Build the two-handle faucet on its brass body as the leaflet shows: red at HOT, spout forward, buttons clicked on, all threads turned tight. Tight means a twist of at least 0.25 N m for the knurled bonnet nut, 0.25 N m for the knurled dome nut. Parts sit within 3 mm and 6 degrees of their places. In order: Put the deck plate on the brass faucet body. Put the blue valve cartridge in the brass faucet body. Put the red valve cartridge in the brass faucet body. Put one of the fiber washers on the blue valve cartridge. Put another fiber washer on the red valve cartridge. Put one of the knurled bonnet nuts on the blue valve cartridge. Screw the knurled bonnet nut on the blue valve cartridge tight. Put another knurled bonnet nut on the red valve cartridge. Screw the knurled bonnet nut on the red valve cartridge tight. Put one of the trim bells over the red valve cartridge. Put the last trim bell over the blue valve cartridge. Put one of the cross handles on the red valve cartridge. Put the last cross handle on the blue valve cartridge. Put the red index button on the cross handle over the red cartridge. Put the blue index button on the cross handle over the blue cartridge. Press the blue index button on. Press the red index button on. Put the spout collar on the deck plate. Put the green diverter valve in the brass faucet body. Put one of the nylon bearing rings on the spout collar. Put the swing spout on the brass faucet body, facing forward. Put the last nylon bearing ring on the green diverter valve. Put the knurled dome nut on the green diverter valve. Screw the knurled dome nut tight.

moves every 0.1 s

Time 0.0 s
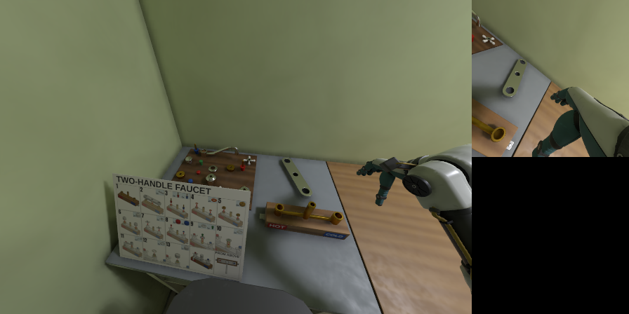C542 R607603329500600500514500599096t515488623i521606624m504606625r487607622l472604602e614599238 E508541

R498498500
hold
Ri501500500r500489501l500498501
Ri502500500m501500500r500458494l502476507
Ri502500500m502500500r502437467l506446496
Rm502500500r503449447l507439468
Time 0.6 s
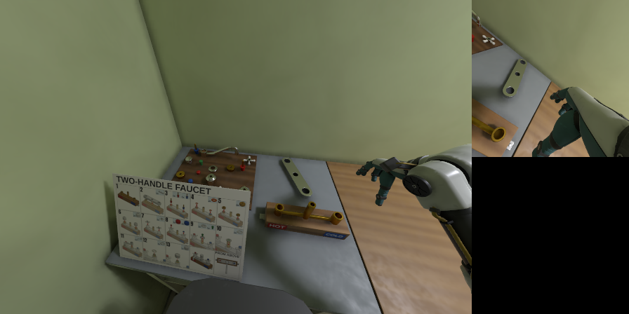C542 R606603329500600500514500599096t515488623i523605624m505606625r488563614l474577609e614599238 E508541

Rr502476456l505461455
Rr501496479l501489465
Rl500501483
Rr500500498
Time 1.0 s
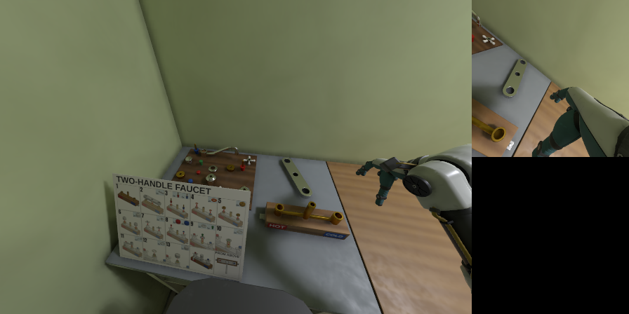C542 R606603329500600500514500599096t515488623i523606624m506606625r490539570l478539563e614599238 E508541

R497498505500503500500r500501496l501500497
R493497512500508500500
R488498519500512499500t500510501i500486501m500489500
R485503522500514499500t500512501i500485501m500488500
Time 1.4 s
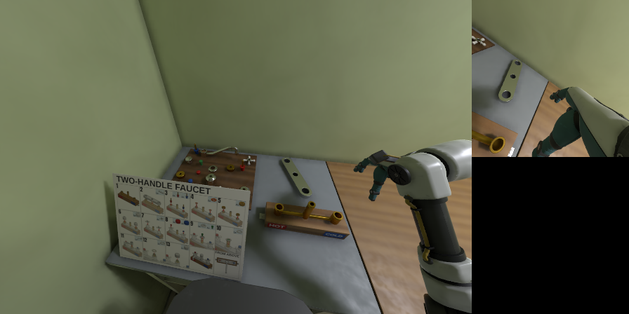C542 R604603334500600500525500597096t515490624i523602625m506604625r490540567l479539560e599610253 E508541

R483507523500515500500t500513501i501487500m500488500
R484508522500515500500t500511500i501496500m500489500
R483510525500518499500t500506500i500496500m500495500
R479516531500523499500t500505500m500495500
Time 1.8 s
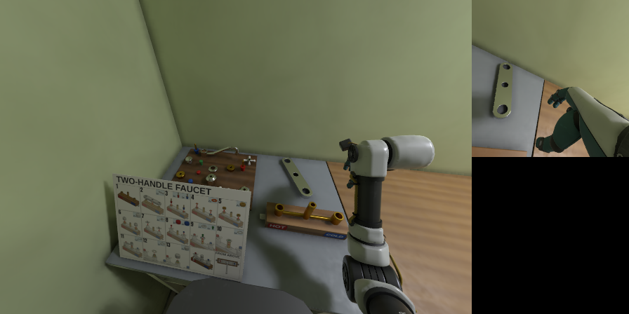C542 R598607344499600501547500588069t515505624i524589625m506589625r490540566l479539560e573618272 E508541

R475520537499526499500t500504500i500497500m500499500r500500499l500500499
R472524542499528499500t500510500i500495500m500495499r500500497l500500498
R471527545500530499500t500503500i500498500m500498500r500500499l500500499
R473528542501528499500t500498500i500501500m500499500r500500501l500500501
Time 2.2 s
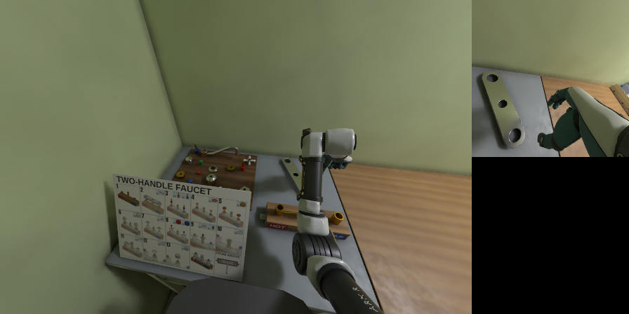C542 R587618362499600499579501561057t515512624i524584625m506585625r490540565l479539558e547614285 E508541

R477527537501525499500
R479526532501522499500
R482525526501518499500
R484524523500516500500
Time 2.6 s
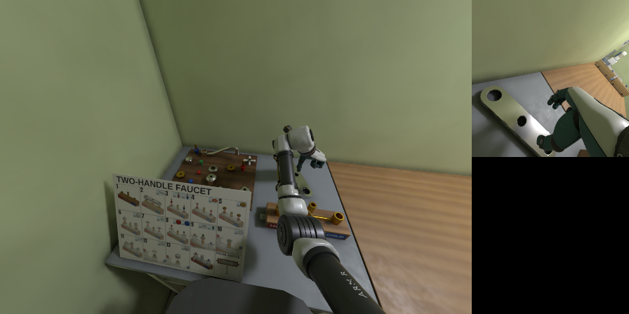C542 R578630376500600500595500532063t515508624i524586625m506586625r490540566l479539560e539604292 E508541

R488523519500514500500
R491521512501509500500
R495517504501504500500
R498508500
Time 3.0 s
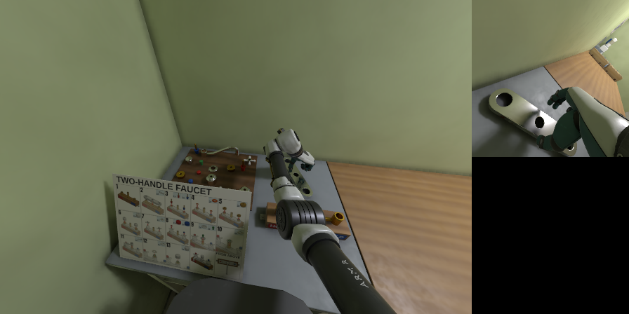C542 R575640382500600500598500518063t515508624i524586625m506586625r490540566l479539560e539596297 E508541

hold
hold
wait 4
R498497499
R498496499
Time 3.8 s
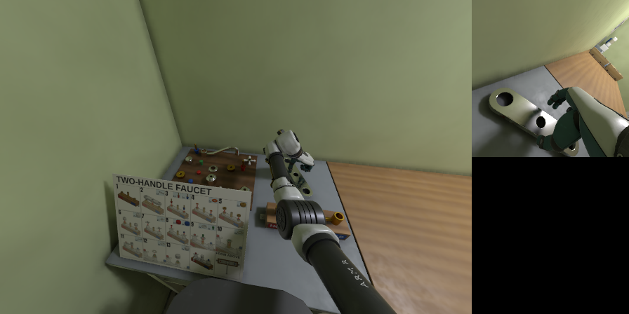C542 R575641382500600500598500518063t515508624i524586625m506586625r490540566l479539560e538597298 E508541

R498496499
hold
hold
R499500499
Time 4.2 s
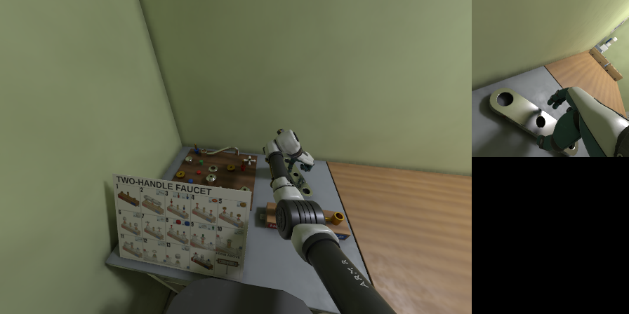C542 R574640382500600500598500518063t515508624i524586625m506586625r490540566l479539560e538597298 E508541

R499506499
R499513498
R499517498
R499516499
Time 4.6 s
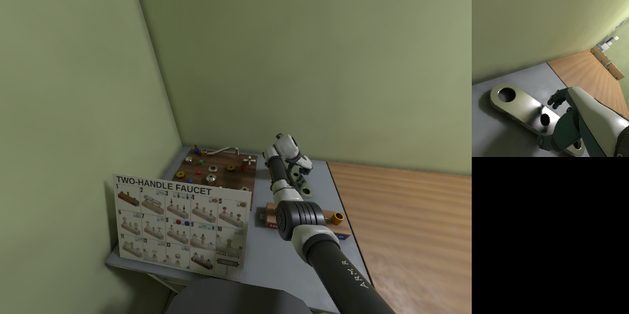C542 R574647382500600500598500518063t515508624i524586625m506586625r490540566l479539560e539597297 E508541

R499513499
R499509499t500505500i500494500m500495500
R499504499i500490500
Ri500495500m500495500
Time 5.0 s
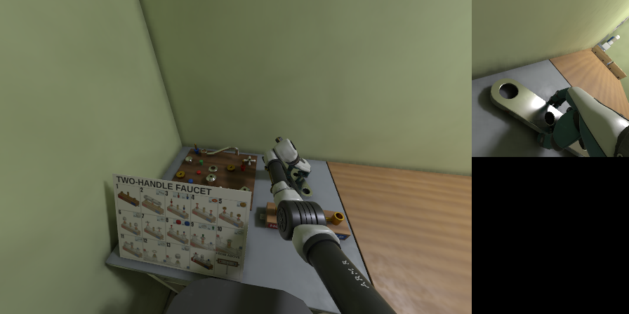C542 R574651382500600500598500518055t515511624i524580626m506582625r490540566l479539560e539597297 E508541

Rt500504500i500501500m500495500
Rt500500499i500499500m501500500
Rt500509499i500494499m500497499r500500498l500500499
Rt501517498i499490499m500492498r500500497l501500497
Rt501524497i499488499m500489498
R499496499r500500497l501501497
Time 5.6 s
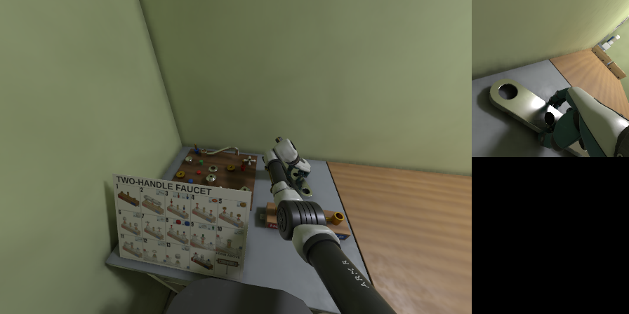C542 R574651382500600500598500518051t515513624i524579625m506579625r490540564l479539557e539597297 E508541

R499490499t502524496i499486498m500488497r500500497l501500497
R499482498r500500497
R500475496500498500500t502523496r500500497l500500498
R502471492500496500500i499487498r500500497l500500498
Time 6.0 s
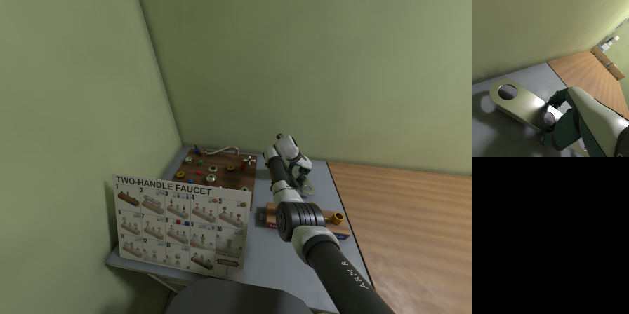C542 R575645382500600500598500519050t515514624i524579625m507579625r490540560l479539554e538598296 E508541

R506469486500491500500
R509468481499487499500t502523496m499489498r500501498l500501498
R511468477499484499500
R513467474500481500500
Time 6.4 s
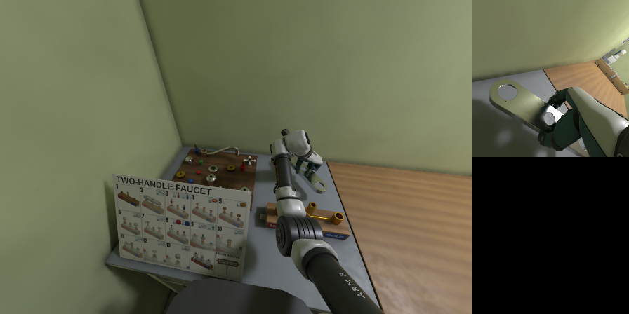C542 R578633376500600500594500533050t515514624i524579625m506579625r490540558l479540552e539607290 E508541

R515466470500478500500t502522496i498488498r499501499l500501499
R517465466500475500500
R518466463500473500500
R519469463500472500500r500501499l500501499
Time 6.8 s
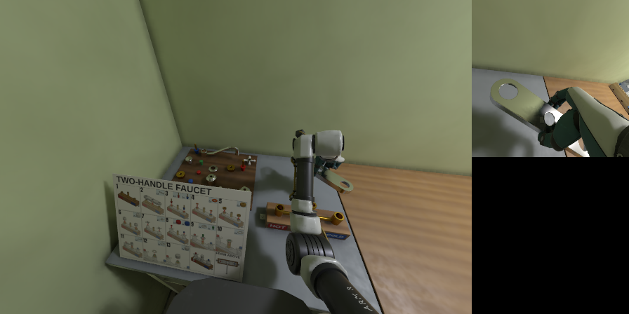C542 R586618360500600500574500568051t515513624i523579625m506579625r490541557l478541551e547616282 E508541

R517474465500474500500
R513483473500480500500
R508493483499487500500
R503497491499493500500
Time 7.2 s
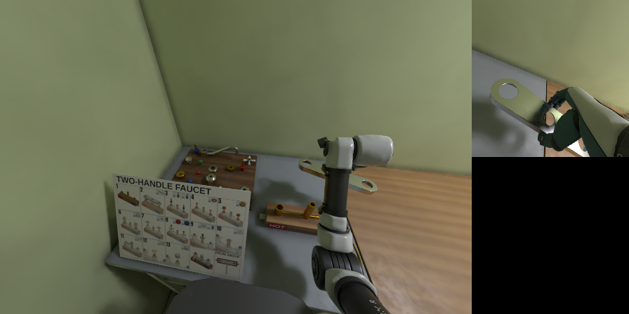C542 R592612349500600500549500587051t515513624i523579625m506579625r490542556l478542551e561619276 E508541

hold
hold
R499498499
hold
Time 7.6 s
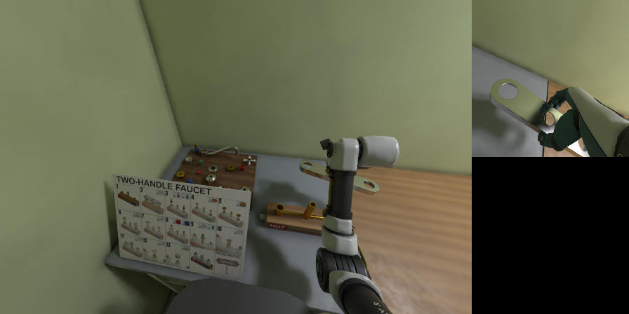C542 R592611348500600500547500588051t515513624i523579625m506579625r490542556l478542551e563620275 E508541

hold
B499501500
B495507501
B488517502
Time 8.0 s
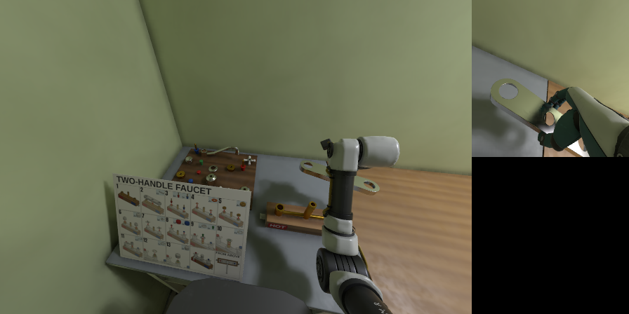C542 R592612348500600499548501588051t515513624i523579625m506579625r490542556l478542551e562620274 E508541

B481528504
B476535505
B474539505
B474539504
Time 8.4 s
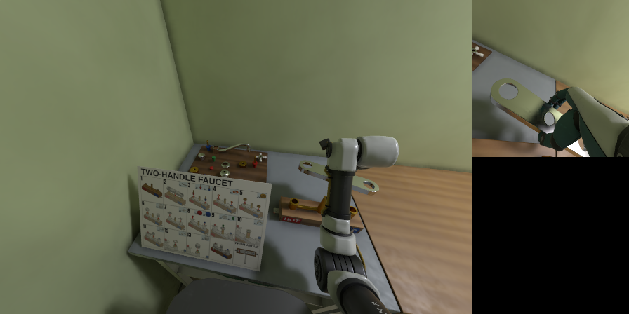C542 R591611347500600500548500588051t515513624i523579625m506579625r490542556l478542551e562620275 E508541

B476535504
R504501501500500500500 B480528504
B486519503
B494509501
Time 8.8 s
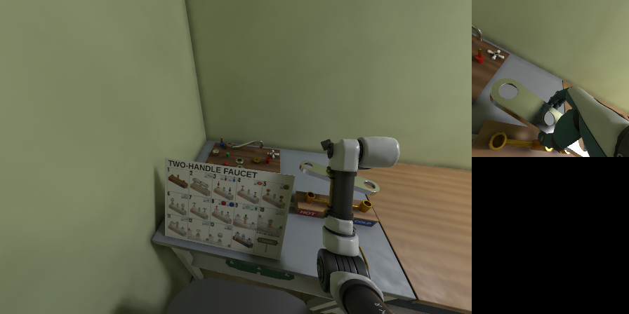C542 R593611348500600500548500588051t515513624i523579625m506579625r490542556l478542551e565620275 E508541

hold
hold
hold
hold
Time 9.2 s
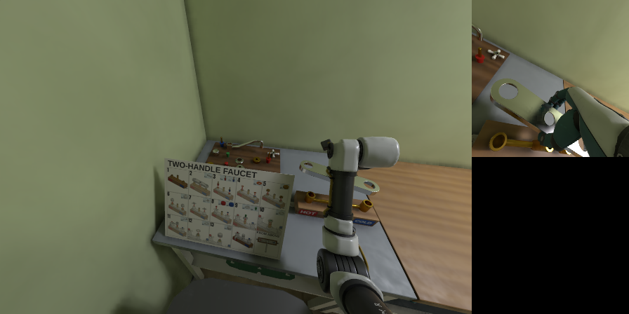C542 R593612348500600500547500588051t515513624i523579625m506579625r490542556l478542551e563620274 E508541

hold
hold
Rt500522496i500488498r500501500
hold
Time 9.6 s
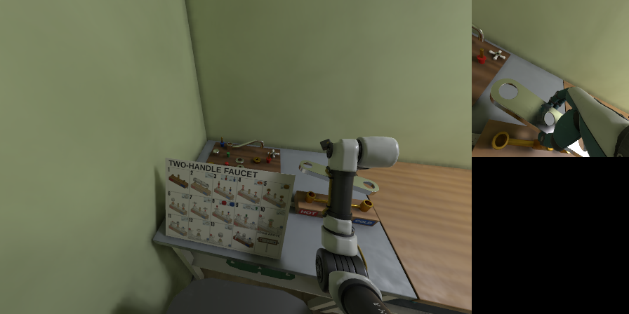C542 R592611348500600500547500588051t515513624i523579625m506579625r490542556l478542551e563620275 E508541

hold
R501496494500496500500
R504495487500492500500
R510498480500487500500t502522497i499489499
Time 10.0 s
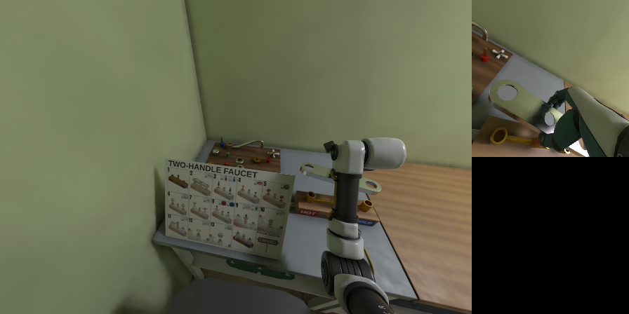C542 R594611345500600500542500591051t514513624i524578625m506579625r490543556l478542551e568620272 E508541

R513503476501483500500
R511507478501484500500
R507510483500488500500
R501511492500493500500t503521497m499490498
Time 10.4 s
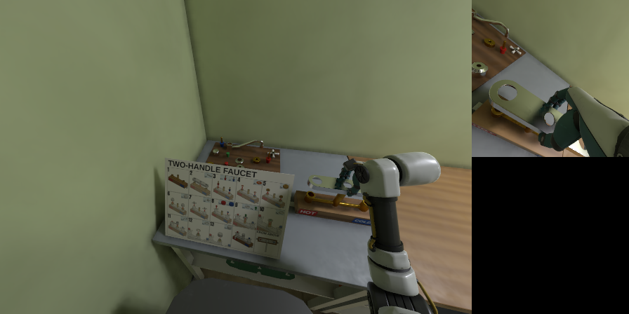C542 R598615337501600500521500598051t514513624i524578626m506579625r490543556l478542551e587620255 E508541

R498511498
R498506500
hold
hold
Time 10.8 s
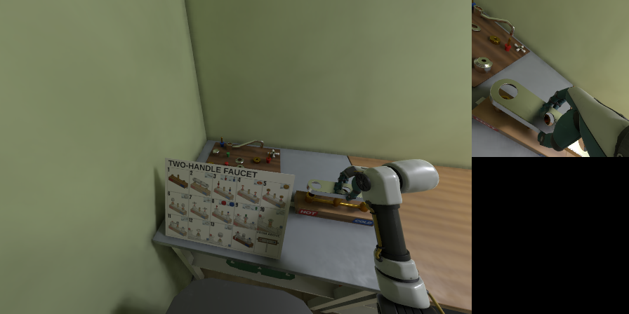C542 R599618336500600500519500598051t516513624i524578626m506579625r490543556l478542551e589621251 E508541

Rt501520497i499490499m500491498
hold
hold
Ri499490498
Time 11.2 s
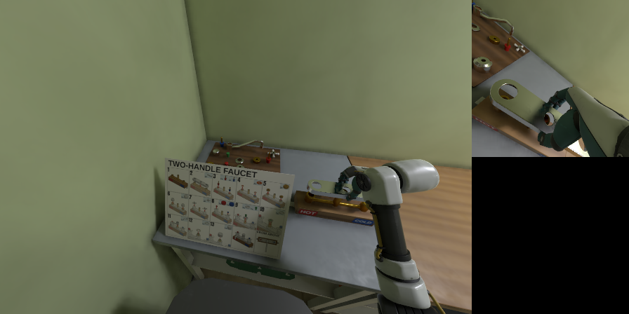C542 R599618336500600500519500598051t515513624i524579626m506579625r490543556l478542551e588621251 E508541

hold
R498497500
hold
R498498500t501522497i499489499
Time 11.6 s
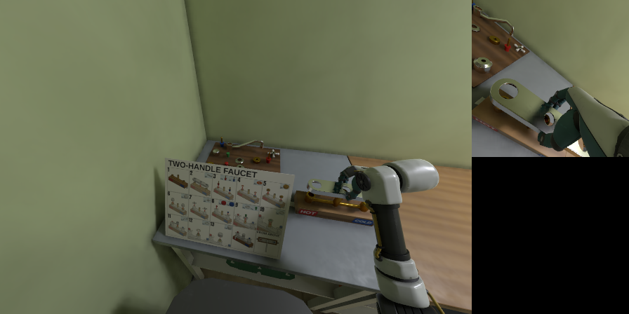C542 R599618336500600500519500598051t515513624i524579625m506579625r490543556l478542551e588621252 E508541

hold
hold
hold
R499501500
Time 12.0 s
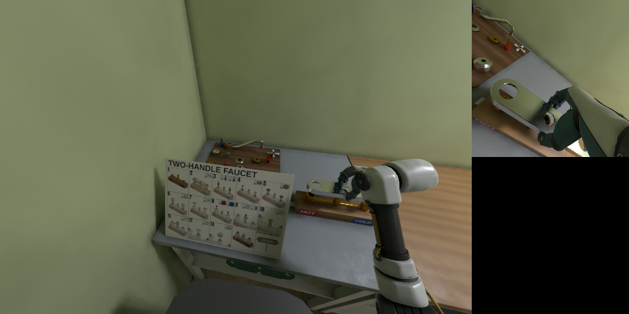C542 R599618337500600500519500598051t515513625i524579626m506579625r490543556l478542551e588621252 E508541

R499505500500499501500
R498506500
R499504499
R499502499
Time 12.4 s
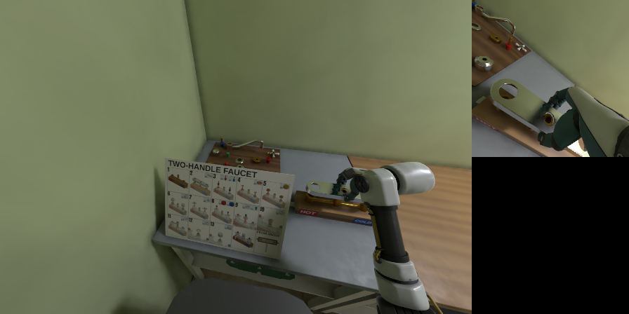C542 R598621337499600500518500598051t515513625i524579626m506579625r490543556l478542551e588621250 E508541

R500501499
R499499500t500521497
R498498501
hold
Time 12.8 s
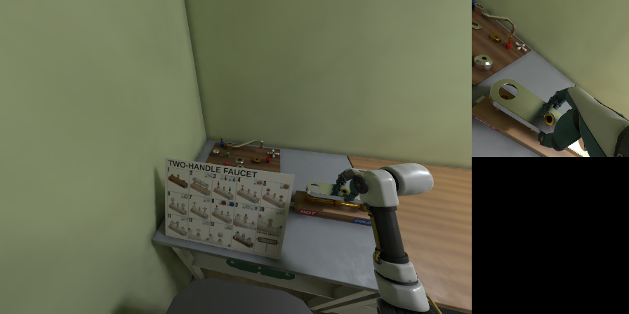C542 R599622337499600500518500598051t515513625i524578626m506579625r490543556l478542551e588622250 E508541

R497499500
R497499499
R498499498
R499498498
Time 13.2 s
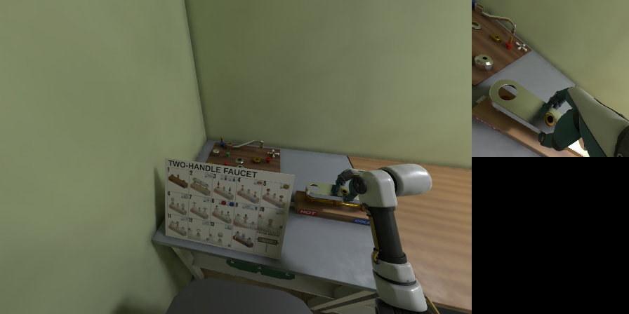C542 R598623337499600500518500598051t514513625i524578626m506579625r490543556l478542551e587622250 E508541

R500498498
R500498499t502520497i500490499
R500498500
R499499500
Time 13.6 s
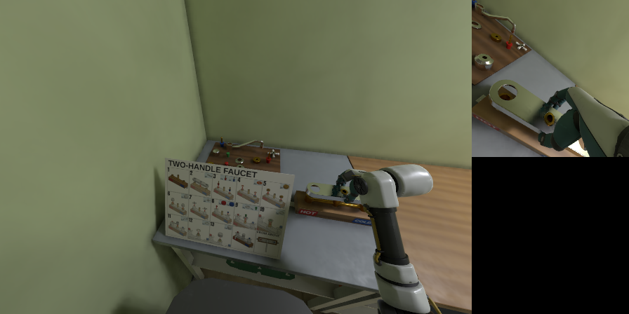C542 R599623337499600500518500598051t514513625i524578626m506579625r490543556l478542551e588622249 E508541

R498500500
hold
hold
hold
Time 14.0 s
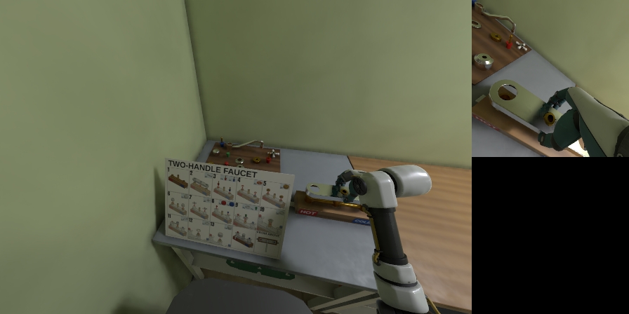C542 R599623337499600500518500598051t515513625i524578626m506579625r490543556l478542551e588622249 E508541

R498503500
R498508500
R499511499
R499512499
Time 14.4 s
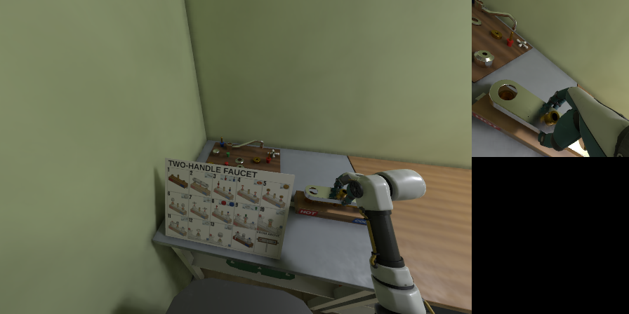C542 R599628337499600500518500598051t515513625i524578626m506579625r490543556l478542551e586623248 E508541

R499511499
R499508499
R499504500
hold
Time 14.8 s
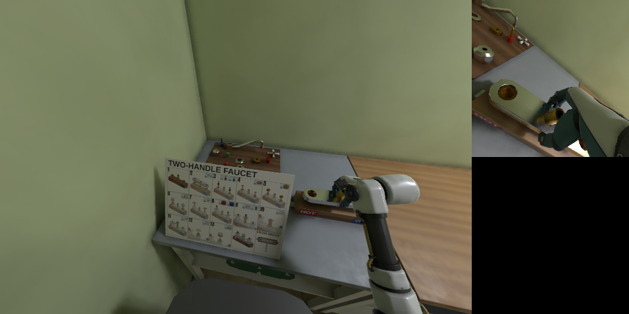C542 R599632337499600500518500598051t515513625i524578626m506579625r490543556l478542551e585625246 E508541

Rt503519497i499490498
R498497499
hold
Rt501521497
